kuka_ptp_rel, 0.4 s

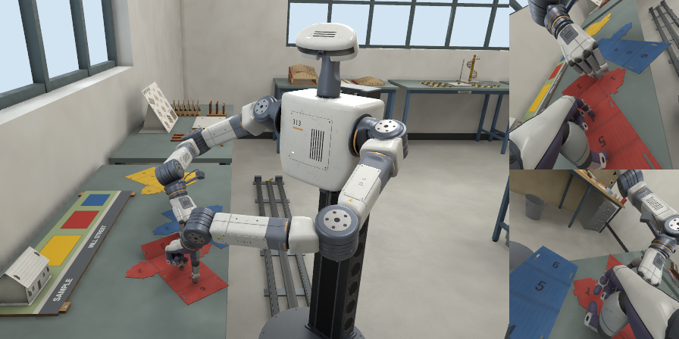R joints 34 59 -48 111 92 -63 -50, 430 -193 28, 1 4 -100, 8 100 4, 5, tips 17 32 106, 18 61 108, 6 43 74, -10 40 66, -21 39 60. L joints 65 14 -79 74 91 -59 -46, 533 -75 15, 1 0 -100, 10 99 0, 46, tips 13 -6 123, 15 -89 124, 6 -43 75, -10 -40 66, -21 -39 60. Torso joints 692. Base. Camera 1036 708 673, -65 -67 -36, -73 69 2

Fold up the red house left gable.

R: PTP_REL {A1 -6.01, A2 4.49, A3 0.45, A4 0.34, A5 2.00, A6 4.49, A7 -5.95}
L: PTP_REL {A1 -0.04, A2 0.08, A3 0.04, A4 0.01, A5 0.06, A6 0.00, A7 -0.10}
L: GRIP(52.3)
L: SET_thumb({thumb_x 0.0, thumb_y 1.1, thumb_z -0.3})
L: SET_index({index_x -0.4, index_y -0.9, index_z -0.6})
